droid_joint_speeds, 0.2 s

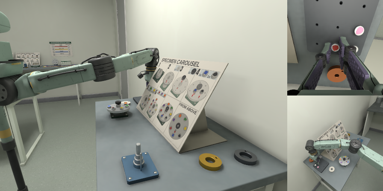R joints 14 100 -89 55 98 -97 36, 866 166 33, 0 0 -100, -12 99 0, 16. Torso joints 570. Base. Camera 548 -728 308, 28 92 -28, 96 -29 -1

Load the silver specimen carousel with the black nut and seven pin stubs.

[-0.02, 0.08, 0.07, -0.06, 0.02, -0.10, -0.02, 0.92, 0.000, 0.000, 0.000, 0.00]
